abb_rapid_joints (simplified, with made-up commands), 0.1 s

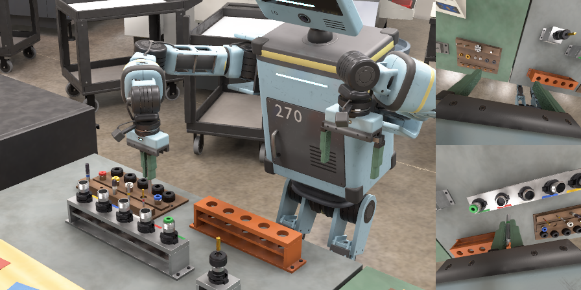R joints 111 31 -100 82 100 -88 50, 532 -186 233, -2 0 -100, 0 -100 0, 9. L joints 130 55 -96 90 -73 108 -143, 457 357 401, 0 0 -100, 0 -100 0, 110. Torso joints 503. Base. Camera 1644 998 1021, -70 -59 -40, -65 76 0
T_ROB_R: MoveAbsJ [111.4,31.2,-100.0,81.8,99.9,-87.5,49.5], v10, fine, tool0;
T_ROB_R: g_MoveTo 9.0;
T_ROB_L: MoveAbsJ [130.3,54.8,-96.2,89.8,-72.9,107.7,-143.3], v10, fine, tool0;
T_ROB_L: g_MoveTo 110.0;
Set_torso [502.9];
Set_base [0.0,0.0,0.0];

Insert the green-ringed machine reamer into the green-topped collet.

T_ROB_R: MoveAbsJ [111.1,22.4,-99.1,73.6,100.7,-88.1,50.2], v400, fine, tool0;
T_ROB_R: g_MoveTo 0.0;
Set_base [-0.2,-0.1,0.0];
